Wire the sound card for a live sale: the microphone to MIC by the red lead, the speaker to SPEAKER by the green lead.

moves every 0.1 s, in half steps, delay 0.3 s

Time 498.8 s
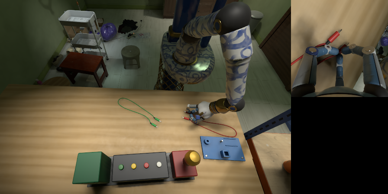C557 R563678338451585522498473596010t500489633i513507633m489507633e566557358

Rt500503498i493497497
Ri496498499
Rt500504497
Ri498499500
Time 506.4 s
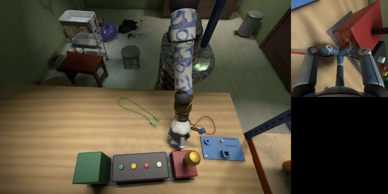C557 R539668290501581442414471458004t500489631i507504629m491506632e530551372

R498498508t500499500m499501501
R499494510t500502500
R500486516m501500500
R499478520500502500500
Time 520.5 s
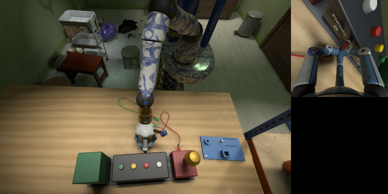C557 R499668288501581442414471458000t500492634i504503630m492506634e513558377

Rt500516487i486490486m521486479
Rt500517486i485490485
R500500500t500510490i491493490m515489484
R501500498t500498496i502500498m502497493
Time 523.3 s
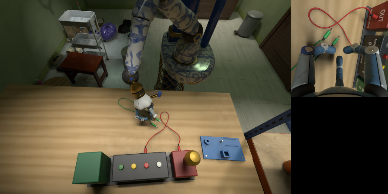C557 R507665327539584463472472408022t500481633i517510632m483509632e506551397

R503510511502490499500
hold
hold
hold
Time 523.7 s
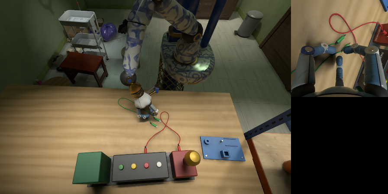C557 R508669333545585471489473404022t500481633i517510632m483509632e504554396

hold
hold
R501500498
hold
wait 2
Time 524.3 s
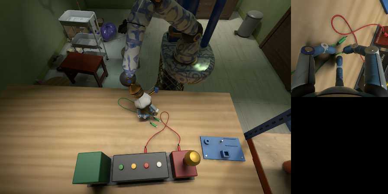C557 R508669333545585472489474404022t500481633i517510632m483509632e504554396

R509508496499502502500
R519516492
R523522491500502500500
R523524491500504500500
R516524494
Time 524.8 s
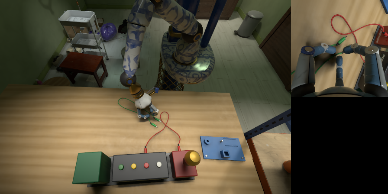C557 R509670333545585471489473404022t500481633i517510632m483509632e504554395

R509520496
R504518499
R502516499
R500510500
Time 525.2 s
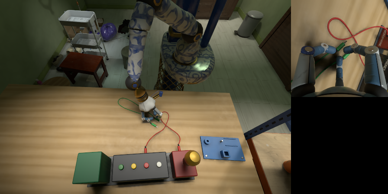C557 R513675331544585470487473404022t500481633i517510632m483509632e503556393

hold
Rm499500501
hold
Rt500502500i498499500m501499501
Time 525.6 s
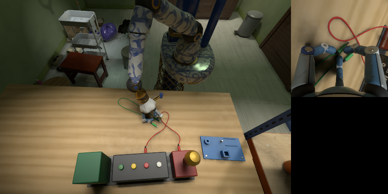C557 R514678331544585470487473405021t500482632i517510632m484510632e501558392

Rt500504500i496497500m503497501
Rt500504501
Rt500504500i496498500m503497500
Rt500504500i496498500m504497500
Rt500504500i500500501m504497500
Rt500504500i501500500m503497500
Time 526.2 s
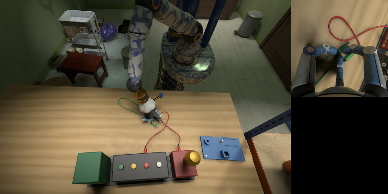C557 R513678331543585470487473405014t500486632i513507632m487509633e501558392

Rt500499500m504497500
Rt500502498i496497498m503497498
Rt500503497i494497497m504496496
Rt500504498m503497497
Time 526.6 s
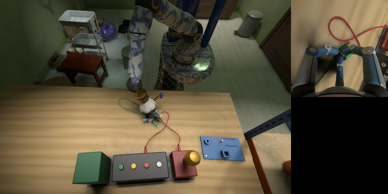C557 R514678331544585470487473405009t500489633i512508632m491507633e501558392

hold
Ri497498499
hold
hold
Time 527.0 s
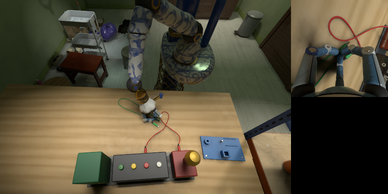C557 R514678331544585470487473405006t500489632i510506630m491507632e501559392

hold
R502500499
R502488499
R501472498t500504498i498499500m504496497
R495460497500504500500t500504497i497498499m505495496
R489456493500508500500t500505497m506495495
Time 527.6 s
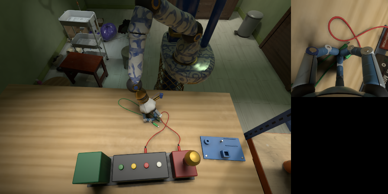C557 R514678331544585470487473405005t500490632i508505630m491507633e501558392

R486464492499510498500t500506496i496498498m507494494
R486478490499510498500t500506496i496498498m508494494
R491490494
Rt500507495i496497497m509493492
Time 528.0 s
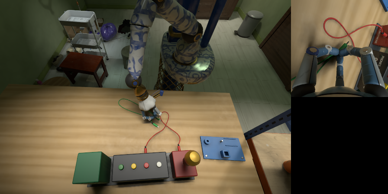C557 R512670329542585469483473405002t500490632i506504629m492507633e505553394

Rt500508495i495497497m510492492
hold
R498498499500502500500t500509494i494496495m512491490
R489488495500506500500
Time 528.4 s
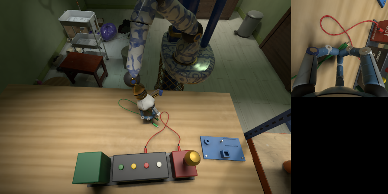C557 R511668328542584467480473406002t500491632i505503629m492507633e506552395

R478478488500512500500t500510493i492495494m513490489
R466472479498522499500
R456472472498528499500t500511492i491495493m514490487
R448476468498532499500t500512491i490494492m515489486
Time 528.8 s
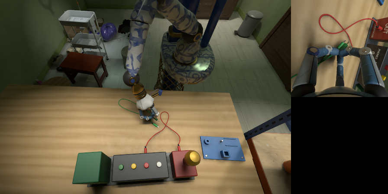C557 R509666327541584465477473407001t500491632i505503629m492507633e506551396

R446482463496534499500
R446490461496534499500t500513491i489493491m516488485
R448494462496534499500t500513490i489493490m517488484
R448498462494534498500t500514489i488493489m518488483
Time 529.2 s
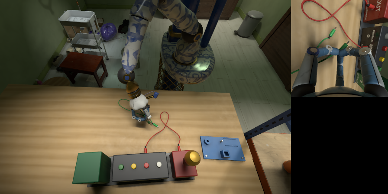C557 R497660320532584455454472416001t500491633i505503629m492507633e507550396

R448502462494534498500m519487482
R448506460494534498500t500515489i487492488
R452512454494534498500t500515488i486491487m520486481
R457522450494532498500t500516488m520486480
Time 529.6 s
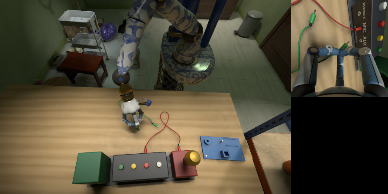C557 R485660311520582446434471431001t500491633i505503629m492507633e505553393

R465532445494530498500t500516487i485491486m521485479
R477530453494522500500t500517486i484490485m521485478
R488524468496514501500i484490484m522484477
R496512484
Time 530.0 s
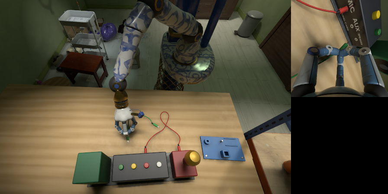C557 R476663301510580440420470447000t500492633i505504630m492507634e504558389

R500504494i485490485m521485478
Rt500514490i488492490m517487484
hold
R501500498499502502500
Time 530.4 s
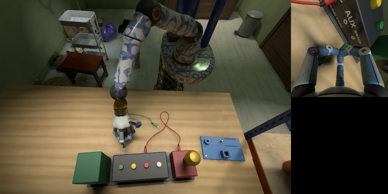C557 R474667295504578438416469455000t500492633i505504630m492507634e502564385

R501502490500504500500i488492489m518487483
R501504482502506501500
R500506477502506501500t500514489
R500504477502506501500
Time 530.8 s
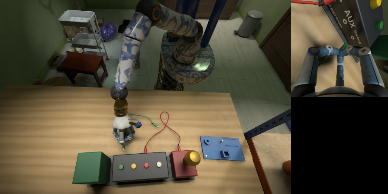C557 R474667294503578438416469456000t500492633i505504630m492507634e502564385

R501500480
R503500482
R501500480
R502500478t500516488i486491487m520486480
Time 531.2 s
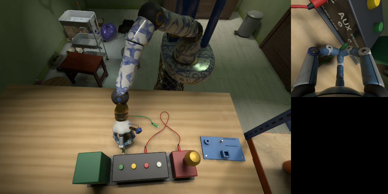C557 R473669289501579439414469459000t500492633i505504630m492507634e504565380

R504500476t500517486i484490485m522485478
R503500474t500519484i483489482m523484474
R502502478m523484475
R503502482
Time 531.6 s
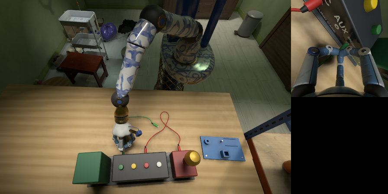C557 R473668287500579439414469460000t500492633i504504630m492507634e506566377

R502502492
R501500502
R501500504
hold
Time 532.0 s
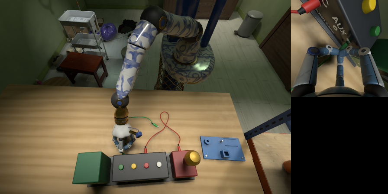C557 R473668286500579439414469460000t500491633i504503630m492507634e506567376

Rt500516488i486491487m520486480
Rt500514489i488492489m518487483
hold
R501502498t500508492i493495493m512490487
Rt500497497i504501499m501497495
R501500498t500490499i511505502m492501498
Rt500489500i511506503m491503499
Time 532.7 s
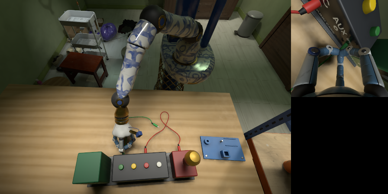C557 R474668286500579439414469460000t500492633i504504630m492507634e506567377

Rt500490501i511506504m490503500
R499500504t500497501i505503502m496502501
R500498508i504502502
R499494510t500501500
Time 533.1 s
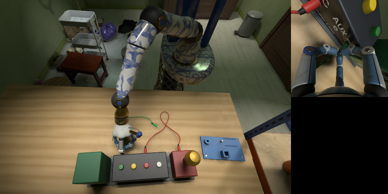C557 R474669286501579439414469460014t500484632i512507631m487508632e506567377

R500486516i501500500m501500500
R500478523i499500500
R503472528500496500500
R508472531502490501500
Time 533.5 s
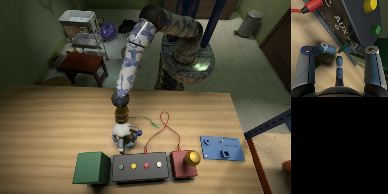C557 R474668288500579439414469460024t500480633i517510633m483510633e505566378

R519474538504480499500
R528478542504472499500
R532484543504468501500
R537490541506466502500
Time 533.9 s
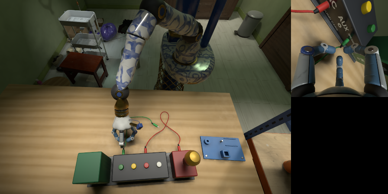C557 R475662294503579439416469455023t500481632i517510633m483510633e506558385

R537494539506464502500
R540500537504464501500
R540504537504464499500
R540508535504464499500
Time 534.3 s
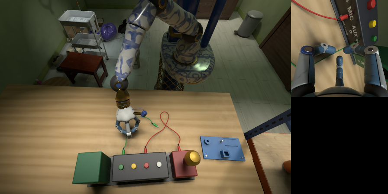C557 R483659304516582444430470435023t500481632i516510633m483510633e507554390

R541514533504464499500
R539518533504464501500
R537520532504464501500
R537522532502464501500
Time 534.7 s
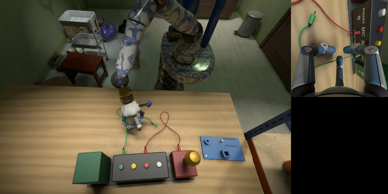C557 R491660311528583451447471420022t500481632i516510633m483510633e506553392

R533526531502466501500
R530528528504470501500
R524524521502478501500
R517518513502484501500
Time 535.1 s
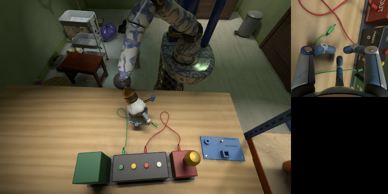C557 R501665320540584463474472408022t500481632i516510633m483510633e504555392

R509510506
R501504502
hold
hold
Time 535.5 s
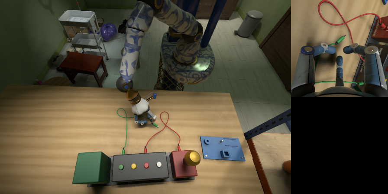C557 R505670324545585471489473404022t500481632i516510633m483510633e503557390

R514512495
R525522490500504500500
R526528488
R519528492500502500500
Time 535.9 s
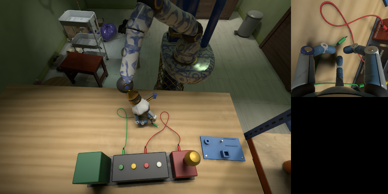C557 R505670325545585471489474404022t500481632i516510633m483510633e503557390

R511526497
R504522499498502499500
R502512499
R500504500
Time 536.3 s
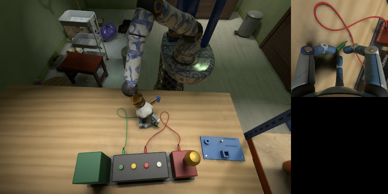C557 R510676322544585471487474404022t500481632i516510633m483510633e502561388

hold
R500504500500500500500
Rm500499500
Rt500502501i497498500m502498500
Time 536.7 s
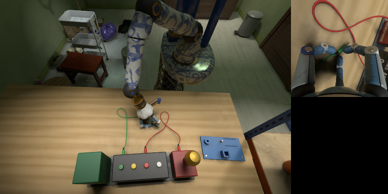C557 R511678322544584470486473405022t500481632i516510633m484510632e502562387

Rt500504501i495497500m504497501
Rt500504500m504497500
Rt500504500i495497500m504497500
Rt500504500i500499500m504497500
Rt500504500m504497500
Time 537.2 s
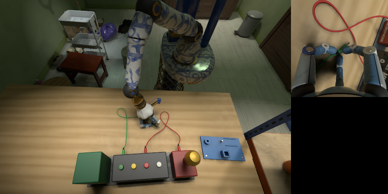C557 R511678323544585470486474404016t500484633i513508633m487508633e502562387

Rt500504500m505497500
Rt500499500i499500499m501499499
Rt500504497i493496496m506496495
Ri492496496m507495495
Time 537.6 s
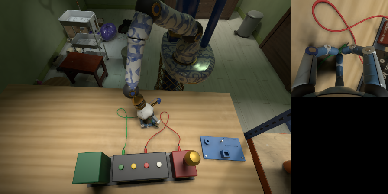C557 R511678322544584470486473405010t500488633i513507633m490506633e502562387

Ri494497498m506496496
Ri495498498m507496495
Ri497499499m506496495
hold
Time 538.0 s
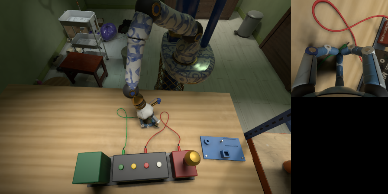C557 R510678322544584470486473405007t500488633i510505630m491506634e501562388

R501500498
R501488498t500505497i497498499m507495494
R500472500i496498499
R494460500500502500500t500506496i496498498m508495494
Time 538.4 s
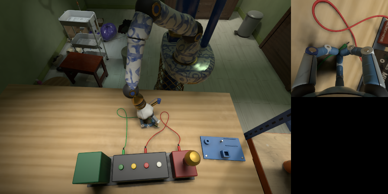C557 R511678322544584470486473405005t500489633i508505629m491506633e501562387

R486454496500504500500i496497498m509494493
R483464495500508500500t500507496i496498498m509493493
R481476495500508500500i496498498m510493492
R486488496500504500500t500508495i495497497m511492491
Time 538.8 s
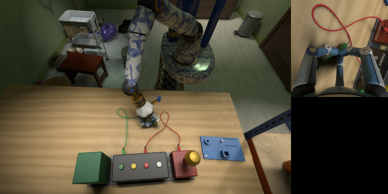C557 R509671322544585469485473405002t500490632i506503629m492506633e504557389

Rt500508494i494497496m512491490
hold
Rt500509494i493496495m513490489
R496498499500502500500t500510493i492496494m514490488
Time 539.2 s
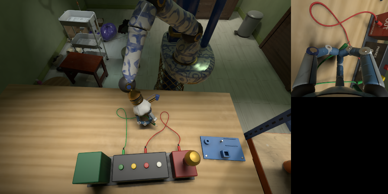C557 R506667321542585468481473405001t500490632i505503629m492507633e505555390

R485488496500506500500
R469476492500512500500t500511492i491495493m515489486
R446470486500522500500
R425468478498530499500t500512491i490494492m517488485
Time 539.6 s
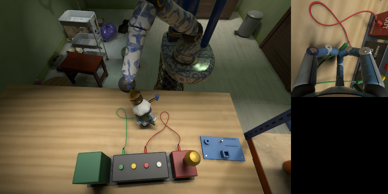C557 R505666321542585467479473406001t500491632i505503629m492507633e505555391

R413476477498534499500
R407484476498536499500t500513490i489493490m518488483
R406492473498538499500t500514490i488493490m519487483
R410494473498536499500i487493489m519487482
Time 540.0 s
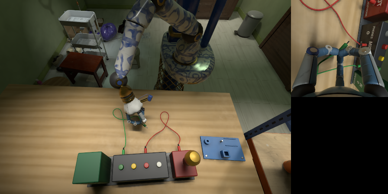C557 R492661317536584460463473411001t500491632i505503629m492507633e505554392

R412498471498536499500t500515489i487492488m520486481
R413504467498538499500t500516488i486492487m521486480
R417510462498538501500t500516487i485491486m521485478
R422516457497536503500t500517487m522485478
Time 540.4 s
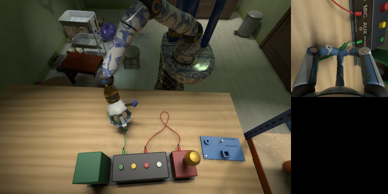C557 R469659310523584450437474427000t500491633i505503630m493507634e501561389

R434528450495534503500t500517486i484490484m522484476
R447536443494532500500i483490484m523484476
R465534452496524501500t500518485i483490483m524484475
R482528466496516501500
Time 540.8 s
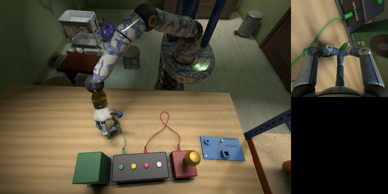C557 R453661302510583445422473444000t500491633i505503630m493507634e499568384

R492516481m524483474
hold
Rt500517486i484490484m522484476
R500498500499500502500t500514489i488493489m518486482
